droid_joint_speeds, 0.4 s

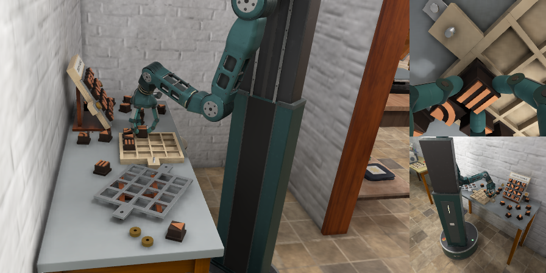R joints 83 7 102 -16 -75 -147, 115 -397 55, 9 1 -100, 41 91 4, 38, tips 0 -27 152, 24 14 152, -24 14 152. Torso joints 733. Base. Camera 1059 562 637, -75 -52 -41, -60 79 9

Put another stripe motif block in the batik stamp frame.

[-0.01, 0.00, -0.04, -0.02, 0.02, 0.04, 0.85, 0.000, 0.000, 0.000, 0.000, 0.000, 0.000, 0.000, 0.000, 0.000, 0.000, 0.000, 0.000, 0.000]
